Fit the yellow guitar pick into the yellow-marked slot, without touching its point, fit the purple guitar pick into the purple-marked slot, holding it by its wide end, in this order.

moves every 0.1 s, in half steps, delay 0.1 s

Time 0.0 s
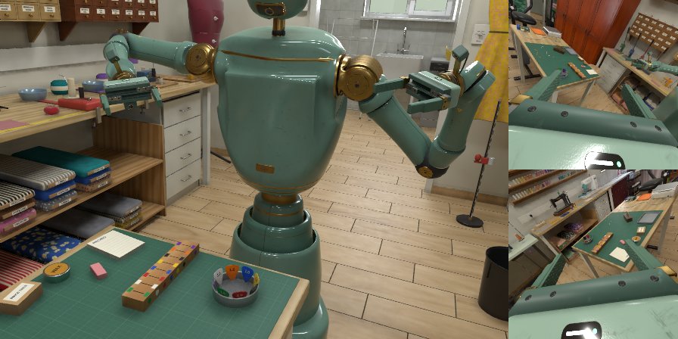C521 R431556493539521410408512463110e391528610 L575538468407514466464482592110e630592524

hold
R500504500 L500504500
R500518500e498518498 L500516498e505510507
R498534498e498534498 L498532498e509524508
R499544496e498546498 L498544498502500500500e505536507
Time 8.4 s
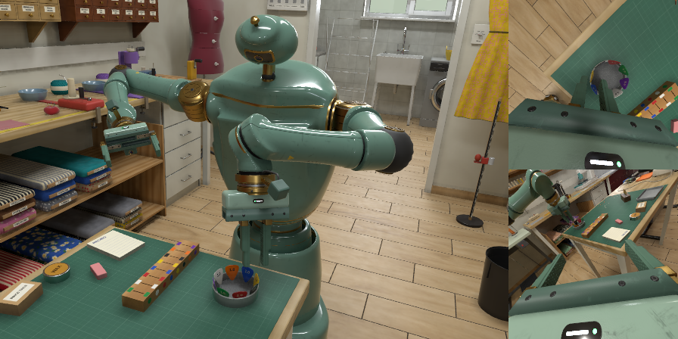C521 R430587490540524411408515463110e390556607 L505604405504596473403498478022e570561446

L501520496
L500522498500500502500
L500520500
L500512502
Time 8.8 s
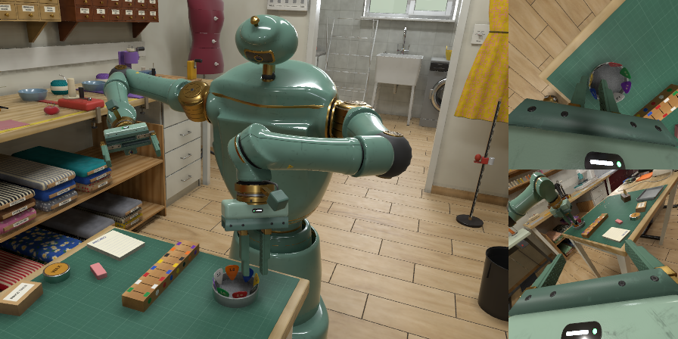C521 R430587490540524411408515463110e390556607 L505608404503596473403497478022e570563446

hold
hold
hold
L500498500500500500478
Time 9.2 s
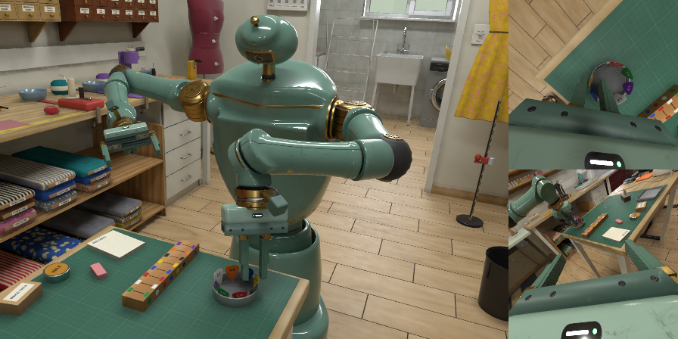C521 R430587490540524411408515463110e390556607 L505610404503596473403497478022e570564445

hold
hold
hold
L502486502
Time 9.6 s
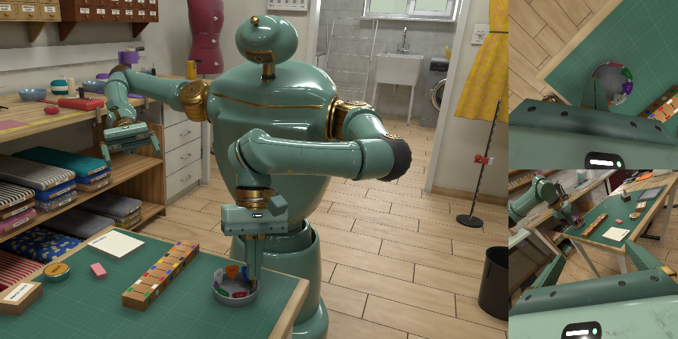C521 R430587490540524411408515463110e390556607 L505610404503596473403497478000e570564445

L500466502
L491450503502512498500
L476446508507534495500
L465456512509552494500
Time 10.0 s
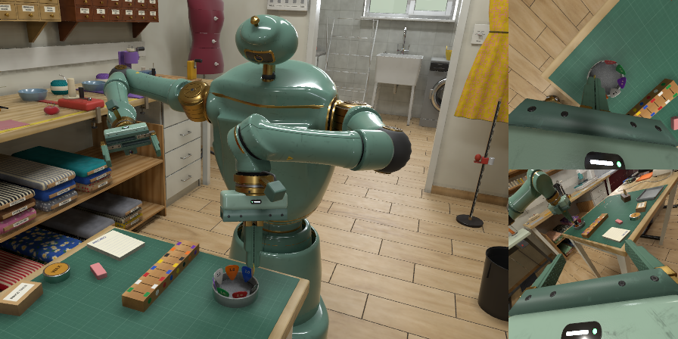C521 R430587490540524411408515463110e390556607 L502601405501597475401499489000e568558446

L459470513511562496500
L459482513511566498500
L461488511509568497500
L461490511508568499500
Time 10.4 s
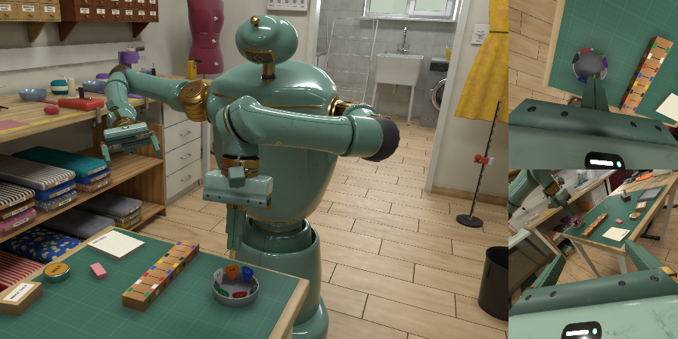C521 R430587490540524411408515463110e390556607 L493596407494598484408501538000e561554447

L461492511506568501500
L463494512504568503500
L463496512503568505500
L463496512503568507500
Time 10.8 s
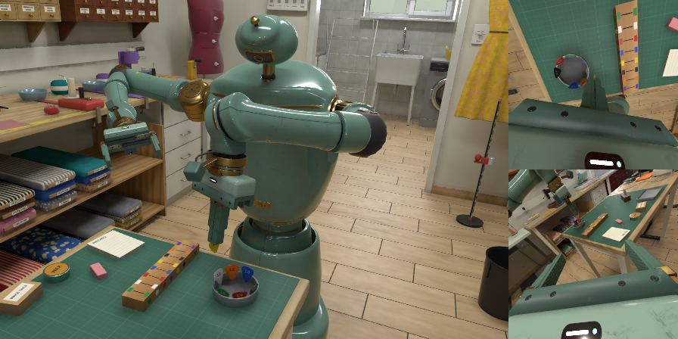C521 R430587490540524411408515463110e390556607 L485595410486599492439497579000e555553448

L463496512501568506500
L461498511501570508500
L459500513498570512500
L459504513498566512500
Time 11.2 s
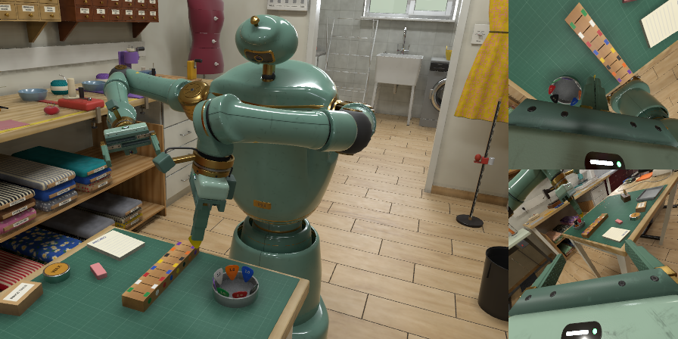C521 R430587490540524411408515463110e390556607 L477595412480598501481495598000e550553449

L457506513496562513500
L459512513496554513500
L464522510496542509500
L474530508497526506500
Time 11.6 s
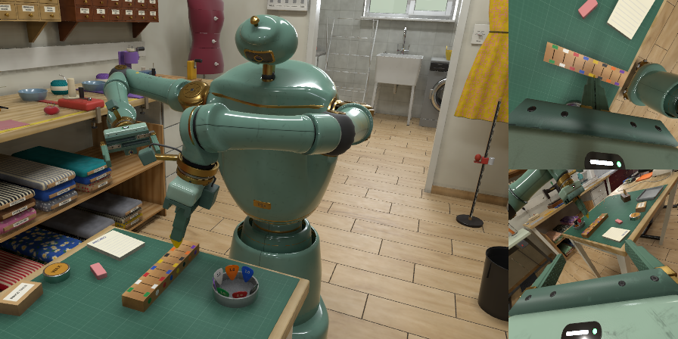C521 R430587490540524411408515463110e390556607 L468597414473596509525499597000e542555452

L487532504499512504500
L498522502500502502500
L500510500
hold
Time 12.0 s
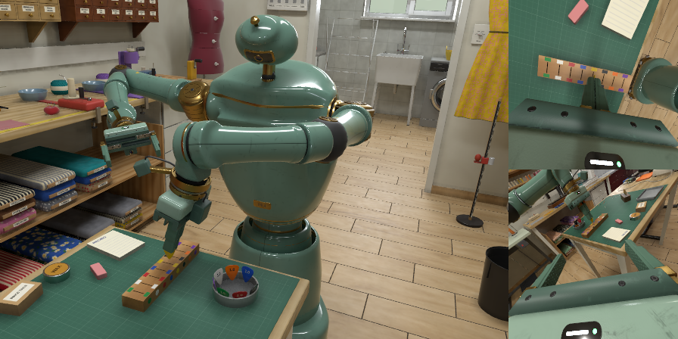C521 R430587490540524411408515463110e390556607 L465603415471595510533500594000e539559452

hold
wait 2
L500502502
L497506504
L500508502
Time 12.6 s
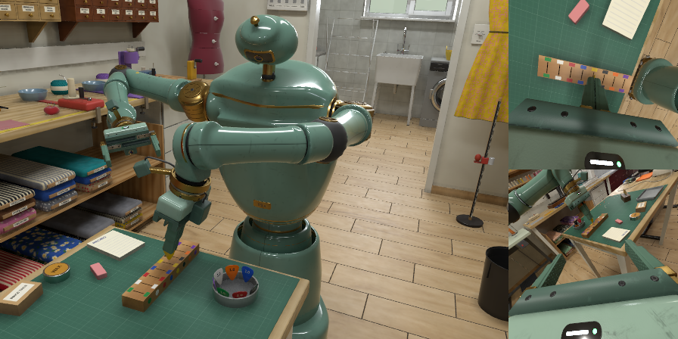C521 R430587490540524411408515463110e390556607 L465604415471595510533500594000e539559452

L500508500
L500508500
L500508502
L502508502
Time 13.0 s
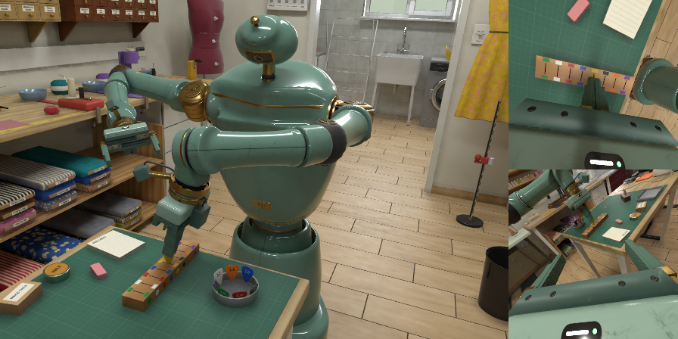C521 R430587490540524411408515463110e390556607 L465606415471595510533500594000e539560452

L502508500
L502508500
L500506502
L500506502
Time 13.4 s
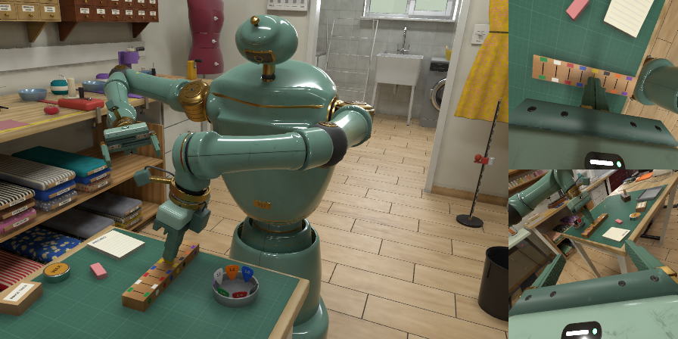C521 R430587490540524411408515463110e390556607 L465608415471595510533500594000e539561452

L500504500
L502502500
hold
hold
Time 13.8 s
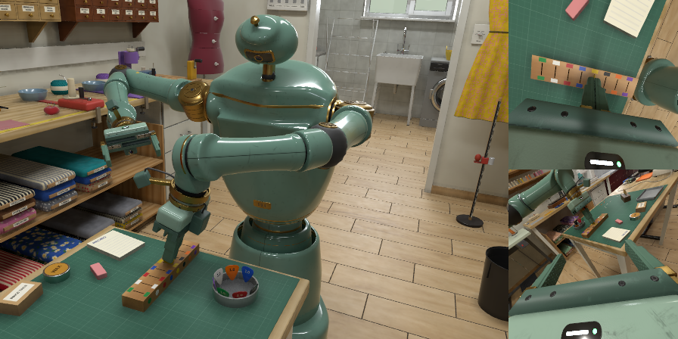C521 R430587490540524411408515463110e390556607 L465609415471595510533500594000e539562452

L500498500
hold
hold
hold
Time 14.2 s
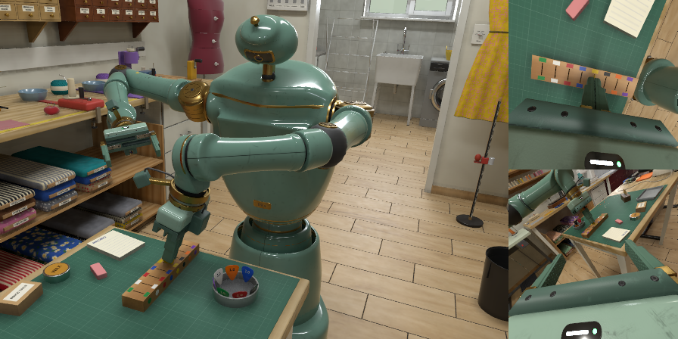C521 R430587490540524411408515463110e390556607 L465609415471595510533500594000e539561452

L502500502500500500515
hold
hold
L500498500
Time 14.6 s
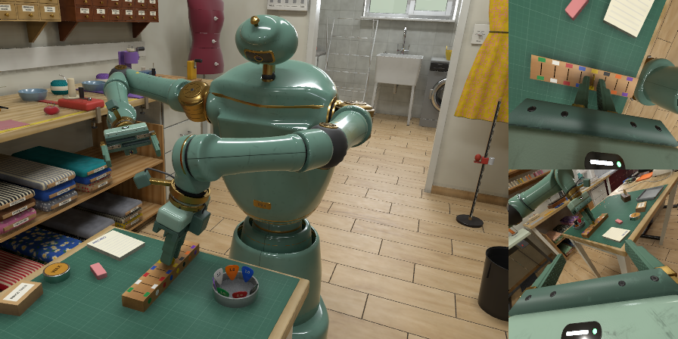C521 R430587490540524411408515463110e390556607 L465609415471595510533500594015e539562452

hold
hold
L504480501500496498500
L506464499501488496500
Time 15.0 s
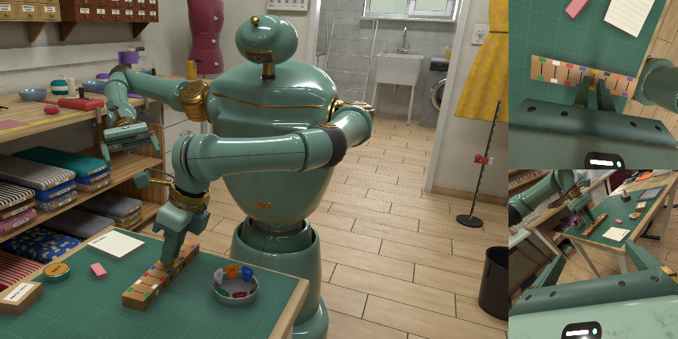C521 R430587490540524411408515463110e390556607 L465608415472595510533500595015e539562452

L511462494501468492500
L516470491504450489500
L521476487504440487500
L523484486502438486500
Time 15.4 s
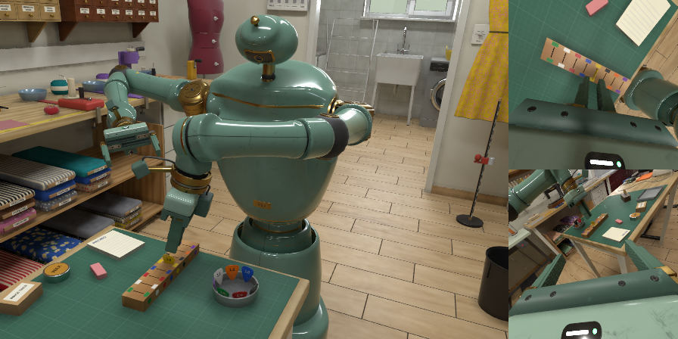C521 R430587490540524411408515463110e390556607 L468601413476597505505496600015e539557452

L523488488500438488500
L523492488500436488500
L523494486500436490500
L523494486497436491507
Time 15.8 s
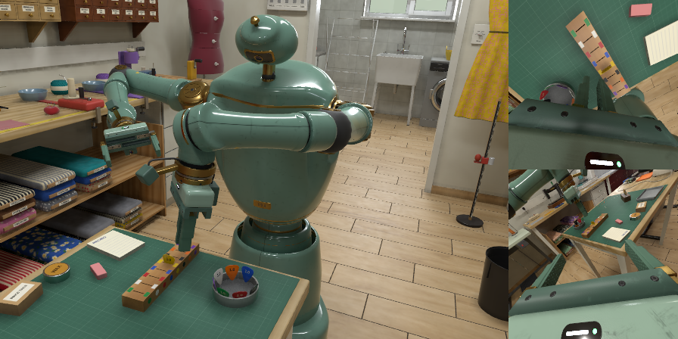C521 R430587490540524411408515463110e390556607 L473599410485599497457496590015e540554452

L523496488495436493500
L523496488495438495500
L525498486492436497500
L525498486492436497500
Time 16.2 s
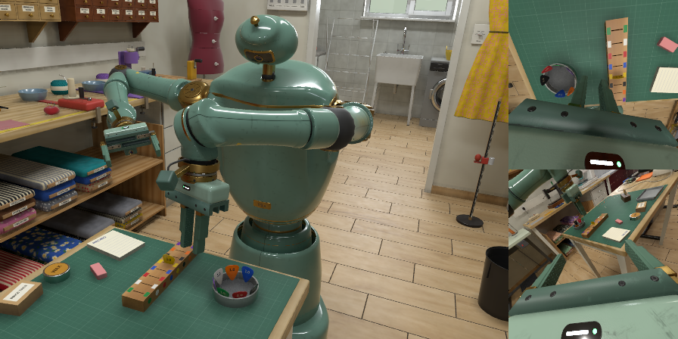C521 R430587490540524411408515463110e390556607 L478598407494599487416502554022e543552452

L525498486490436498500
L523500486488438500500
L525502486488440500500
L527502487489444502500
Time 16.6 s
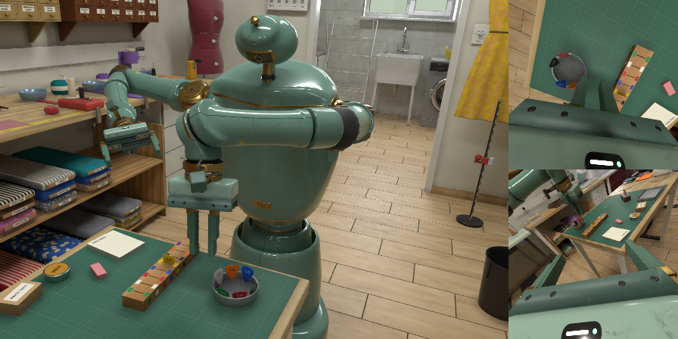C521 R430587490540524411408515463110e390556607 L484599404503598479401505509022e544552451

L525504486489452502500
L522508490491460503500e509514494
L516516493493474503500
L511522494496488501500
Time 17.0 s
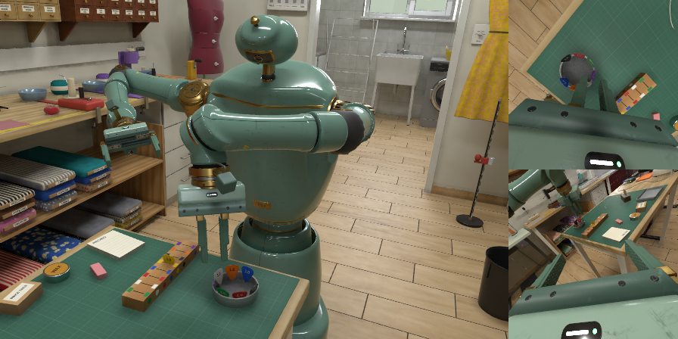C521 R430587490540524411408515463110e390556607 L488601401508596474402502479022e547554450

L507512497
L502502500
hold
hold
L500516502
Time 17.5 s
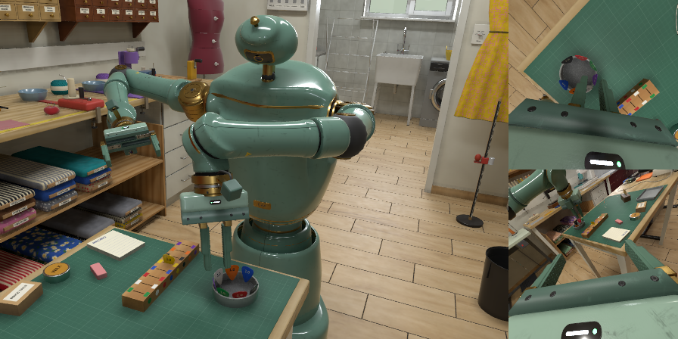C521 R430587490540524411408515463110e390556607 L489603400508596474403502477022e548555449

L502532502
L502534502
L502526502
hold
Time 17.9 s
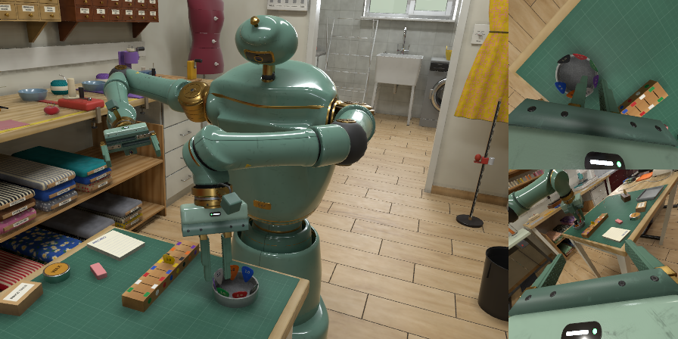C521 R430587490540524411408515463110e390556607 L489609401508596474403502477022e548558449

L500502500
hold
hold
L502498500500500500478
hold
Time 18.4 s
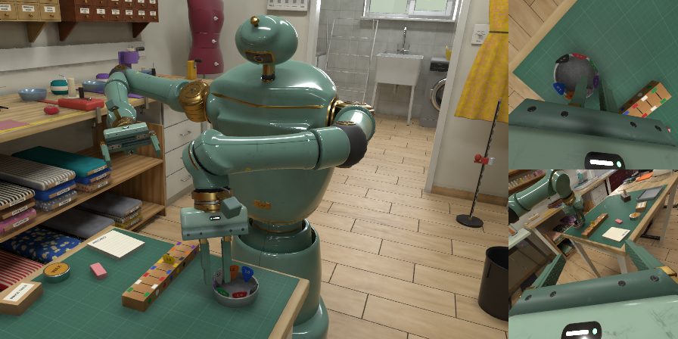C521 R430587490540524411408515463110e390556607 L489610401508596474403502477022e548559449

hold
hold
L500496502
L500478502
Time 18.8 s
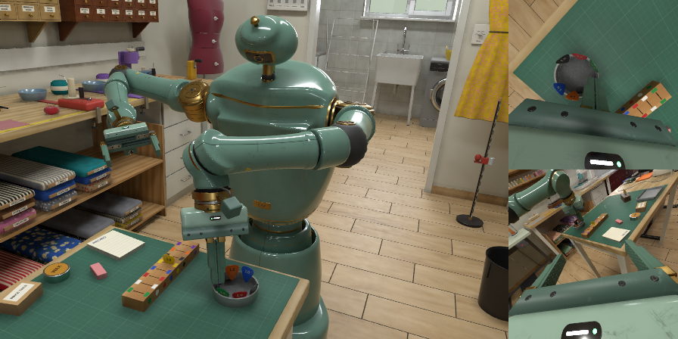C521 R430587490540524411408515463110e390556607 L489610401508596474403502477000e548559449

L497456504502504500500
L494448513506524499500
L488452522511546498500
L485464528513560496500
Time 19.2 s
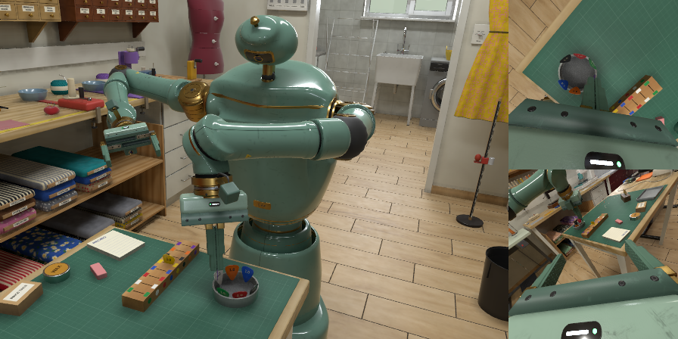C521 R430587490540524411408515463110e390556607 L488602402507597475401503485000e548555449

L482476531513566498500
L482484533512566500500
L484488534512566500500
L482492533510568502500
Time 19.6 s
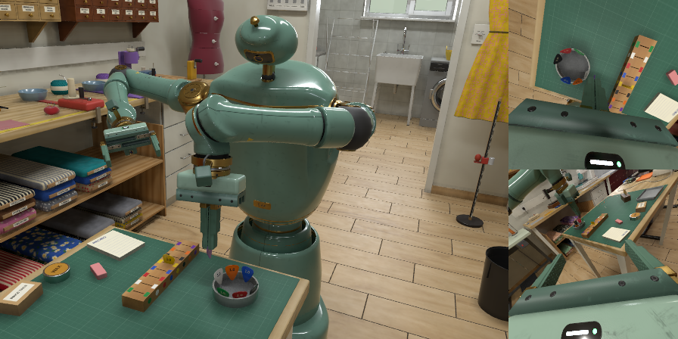C521 R430587490540524411408515463110e390556607 L484597408498599483406504533000e550551450

L482494533508568503500
L484494532505568505500
L484494532505566507500
L484496532504566509500
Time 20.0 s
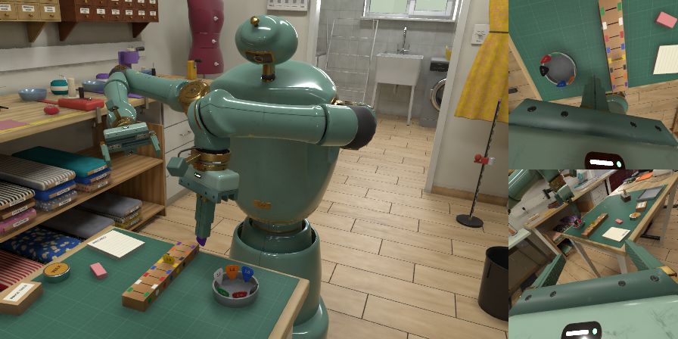C521 R430587490540524411408515463110e390556607 L480595415489599492435499576000e552550449

L482498533503568509500
L482500533500568510500
L481502537500566512500
L481504537498562514500
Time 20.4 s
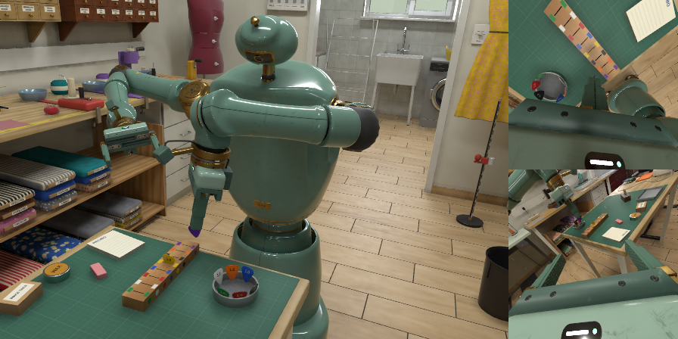C521 R430587490540524411408515463110e390556607 L476595422481598501481496598000e553551449

L481508535497558516500
L484518532498548514500
L487526524498536510500e503530496
L493528515499518506500e501528496
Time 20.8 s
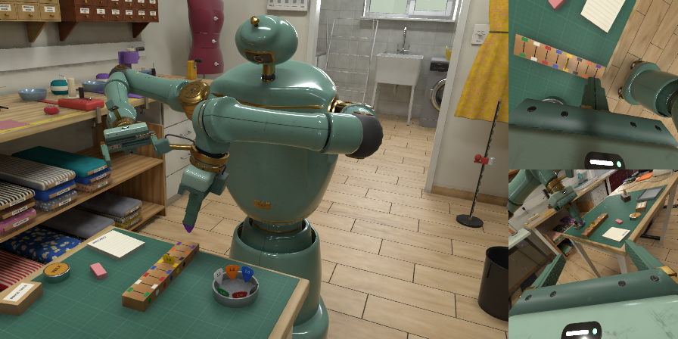C521 R430587490540524411408515463110e390556607 L471598431472596509528499596000e555556448

L499528508500506502500e503522496
L502518502
hold
hold
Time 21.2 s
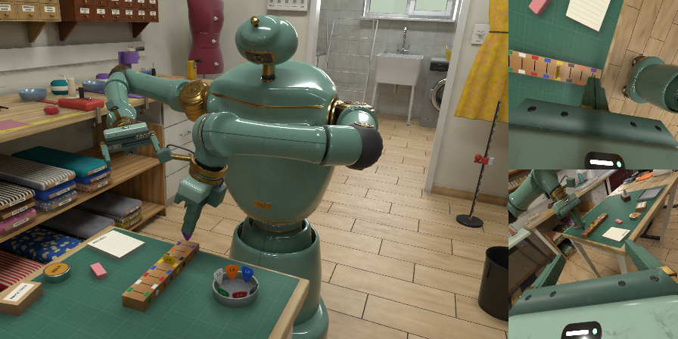C521 R430587490540524411408515463110e390556607 L471603432471595510534500594000e555559447

L500500500
L498502500
L498504502
L500506502
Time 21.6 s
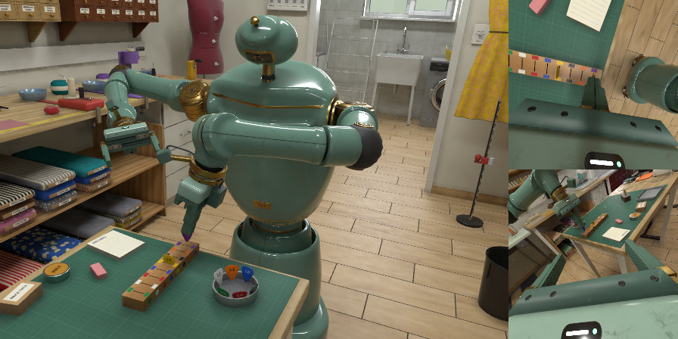C521 R430587490540524411408515463110e390556607 L471603432471595510533500594000e555560447

L502508500
L502508500
L500508500
L500508500
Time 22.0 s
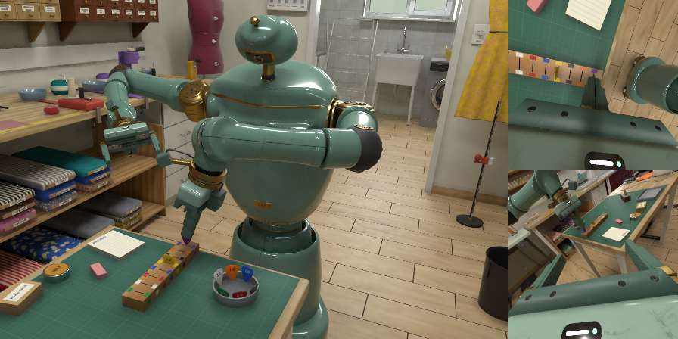C521 R430587490540524411408515463110e390556607 L471605432471595510533500594000e555561447

L500508502
L502508502
L502508500
L500508500
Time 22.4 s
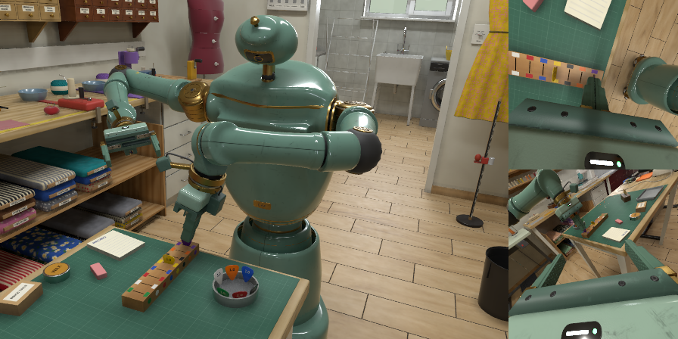C521 R430587490540524411408515463110e390556607 L471608432471595510533500594000e555562447

L500506502
hold
hold
L502502500500500500515
